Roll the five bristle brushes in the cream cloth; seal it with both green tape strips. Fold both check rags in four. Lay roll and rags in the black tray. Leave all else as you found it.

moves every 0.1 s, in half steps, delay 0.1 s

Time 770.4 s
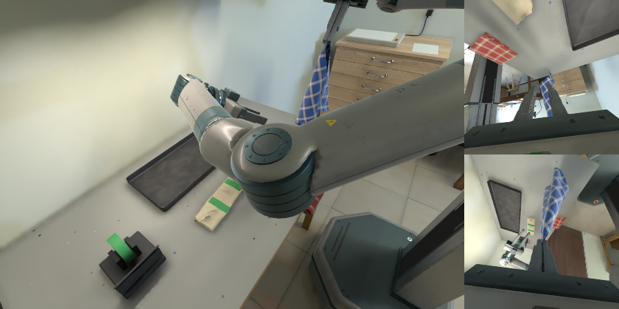C542 R572555436460574447586511451002e661539518 L519599401571557541450500587031e514552299

hold
hold
hold
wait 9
R503498499505492504500
R503498499508484508500
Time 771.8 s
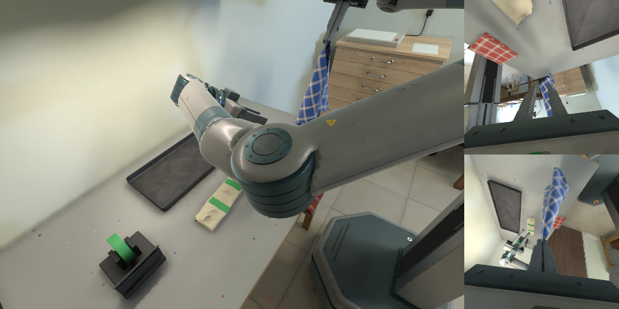C542 R572555436460574447586511451002e661539518 L519599401571557541450500587031e514552299

R503498499512474512500
R503498499516466513500
R503498499518462514500
R502496501517460516500
R502498501517462516500
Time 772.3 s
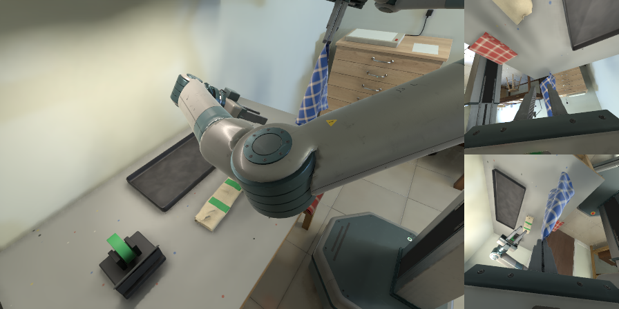C542 R572555436464576446593522470002e659538518 L519599401571557541450500587031e514552299

R502498501517462516500
R503498499517462516500 L503498499
R501496498517460516500
R503498499517460516500
R502498501517460516500
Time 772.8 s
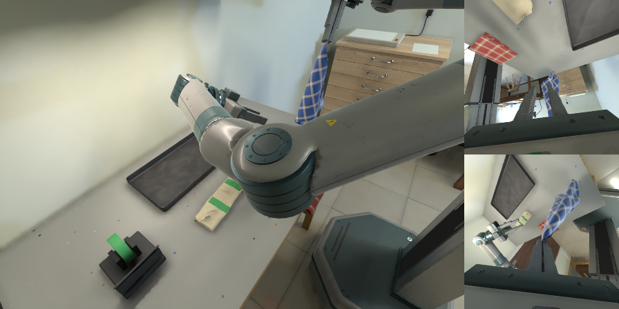C542 R571554437471579446593536501002e654538516 L519599401571557541450500587031e514552299

R502498501517460516500
R502498501517460516500
R502496501517460516500
R503498499517460516500
R503496499515460515500
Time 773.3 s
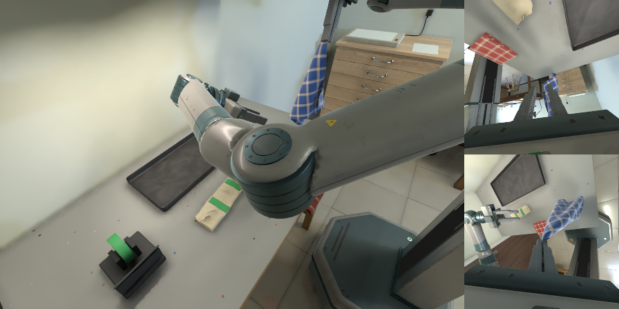C542 R571554437477582448583544534002e649537515 L519599401571557541450500587031e514553299

R502498501516462513500
R502498501515462515500
R502498501517460516500
R502498501515460515500
R502498501516460513500
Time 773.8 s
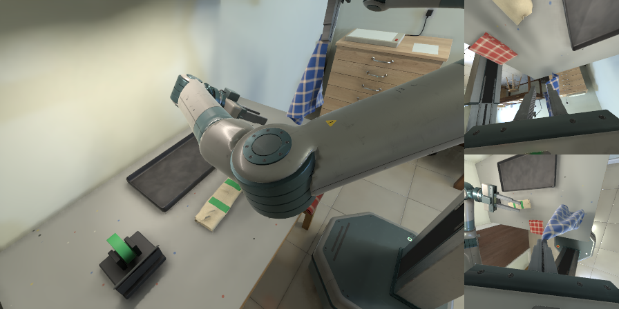C542 R571554437482586452563547561002e644536513 L519599401571557541450500587031e514553299

R502498501516460513500
R502498501515460515500
R502498501515460515500
R503498499515460515500
R503496499516460513500
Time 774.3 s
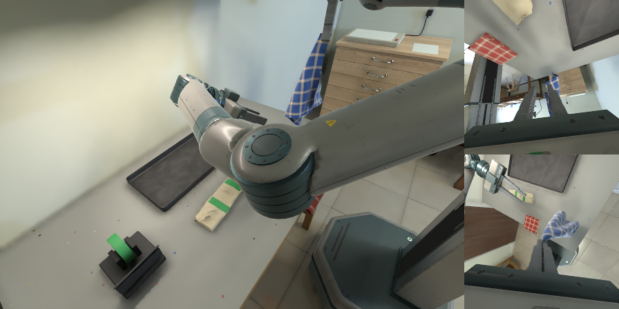C542 R571554437487589457536545582002e640534511 L519599400571557541450500587031e514552299

R503498499516460513500
R502498501516458513500
R502498501515458515500
R502498501515458515500
R504498502513460514500e491480496
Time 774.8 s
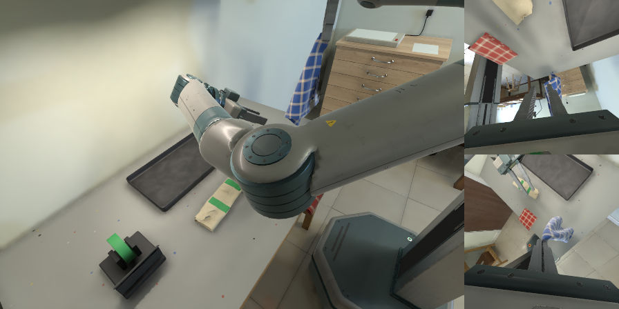C542 R570554437489593464504536593002e635532509 L519599400571557541450500587031e514552299

R504498502514460513500e496466500
R502496501514460513500
R502496501515460515500
R503496499515460515500
R502498501515460515500e494480498
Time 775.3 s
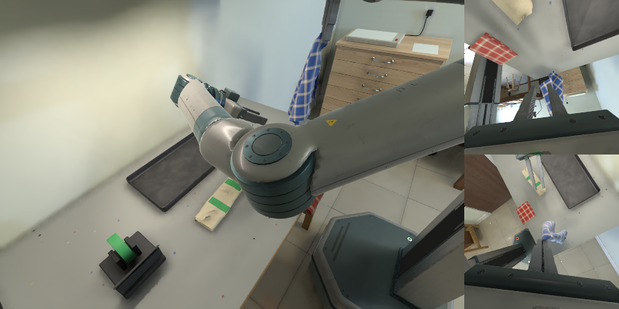C542 R570554437489595471472525593002e633527509 L519599400571557541450500587031e514552299

R502498501514458513500e503462503
R504498502514458513500
R504496502514460513500
R504498500512464512500
R502498501511470509500
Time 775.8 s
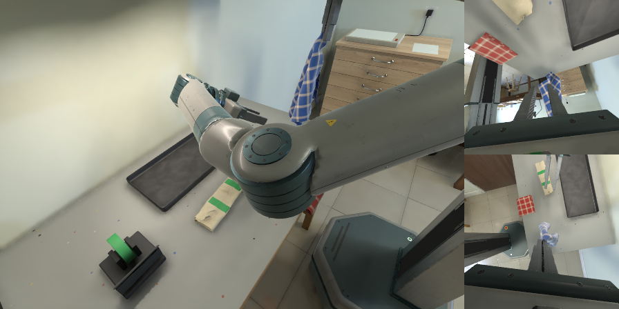C542 R570554437487597478443511581002e633521509 L519599400571557541450500587031e514552299

R502498501508480508500
hold
hold
hold
hold
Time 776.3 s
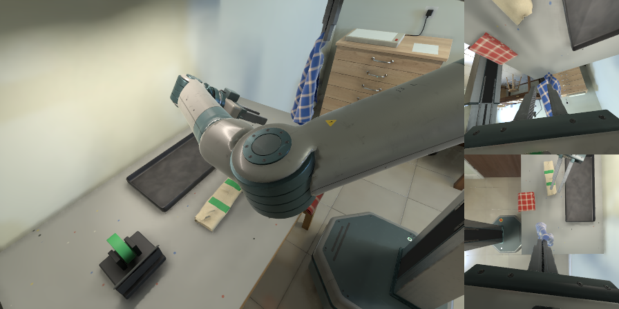C542 R570554437485597481432504573002e633521508 L519599400571557541450500587031e514552299

hold
hold
hold
hold
hold
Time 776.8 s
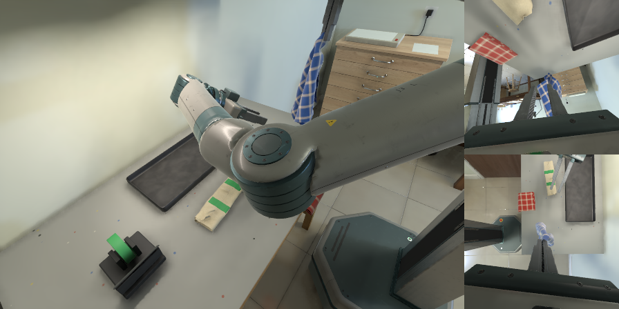C542 R570554437485597481432504573002e633521508 L519599400571557541450500587031e514552299

hold
hold
R503498499500500500500
hold
hold
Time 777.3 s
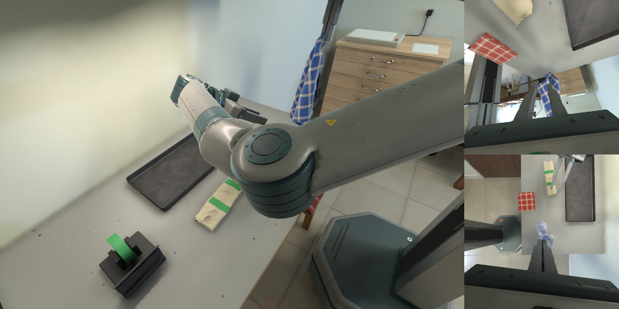C542 R570554437485597481432504573002e633521508 L519599400571557541450500587031e514552299

hold
hold
hold
hold
hold
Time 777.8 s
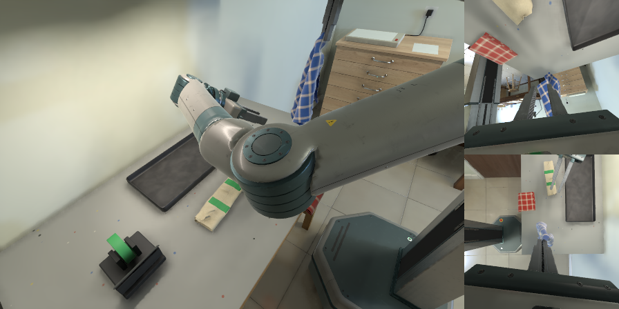C542 R570554437485597481432504573002e632521508 L519599400571557541450500587031e514552299

hold
hold
hold
hold
hold
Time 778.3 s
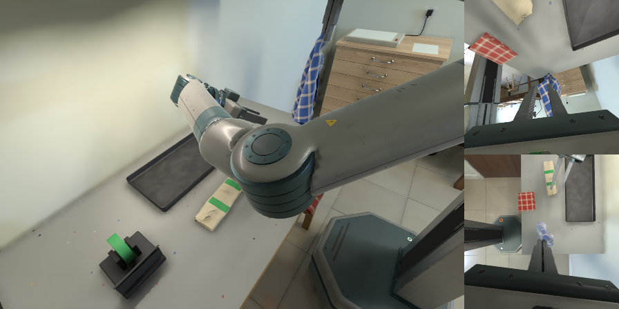C542 R570554437485597481432504573002e632521508 L519599400571557541450500587031e514552299

hold
hold
hold
hold
hold
hold
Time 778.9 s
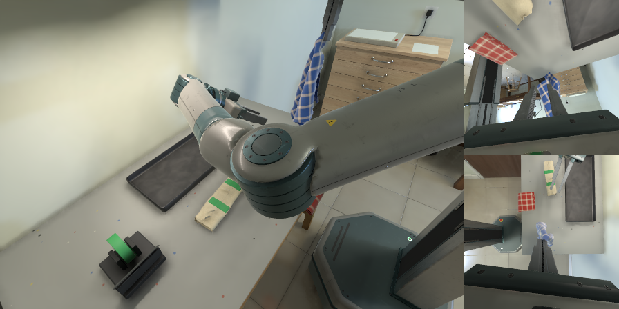C542 R570554437485597481432504573002e632521508 L519599400571557541450500587031e514552299

hold
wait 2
R504498502502496501500
R504498502504492502500
R504498502509482504500
R503498499513474506500
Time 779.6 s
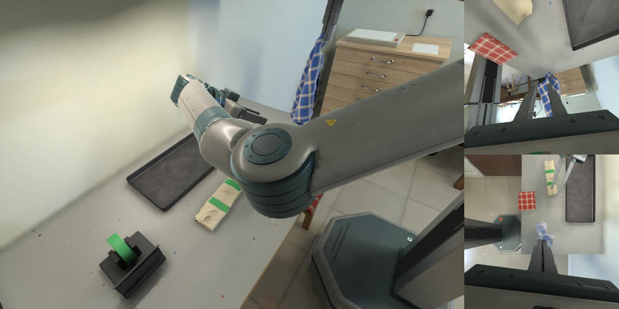C542 R570554438485597482430503571002e632521508 L519599400571557541450500587031e514552299

R503498499515468506500e492476494
R502498501517466507500e500466500
R502498501516466509500
R504498502516466509500
R504498502516466509500
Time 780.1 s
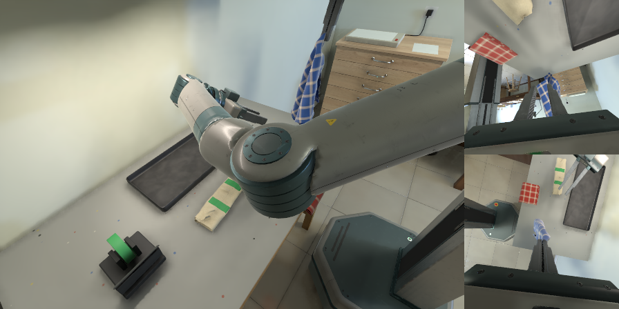C542 R570554437484598489415491552002e631515507 L519599400571557541450500587031e514552299

R502498501517466507500
R502500501517466507500
R503500499517466507500
R502498501516466509500
R504498502516464509500
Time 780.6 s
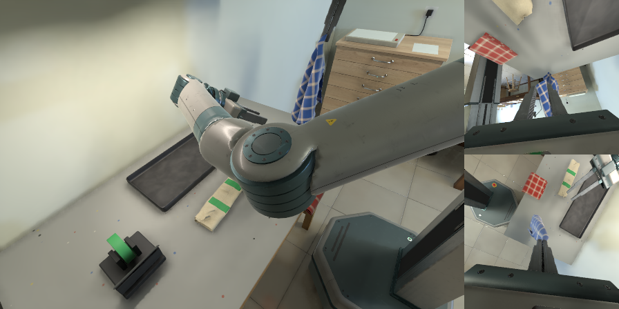C542 R570554438480598497406481527002e630514506 L519599400571557541450500587031e514552299

R504498502516464509500
R504498502517466507500e502490501
R502498501517466507500
R502498501514466508500
R503498499514464508500
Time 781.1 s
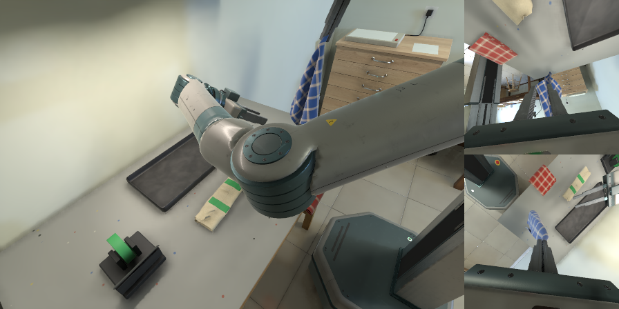C542 R569554438474596502404474499002e629512506 L519599400571557541450500587031e514552299

R504500502514466508500
R504500502516466509500
R504500502516466509500
R503498499516464509500
R503498499514464508500
